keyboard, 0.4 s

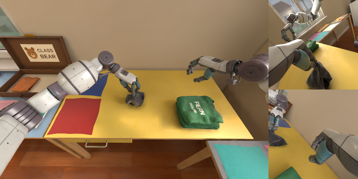R 331 413 477, -17 94 30, -46 -35 82, 32, tips 21 32 154, 30 84 155, 6 84 154. L -5 533 456, 28 95 -11, -88 31 36, 0, tips 17 -50 153, 30 -61 154, 5 -60 154. Base. Head 0 48. Camera 1422, 0 74 67, 100 0 0

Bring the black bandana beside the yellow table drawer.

L> a12 f32 s42 i1 q5 j2
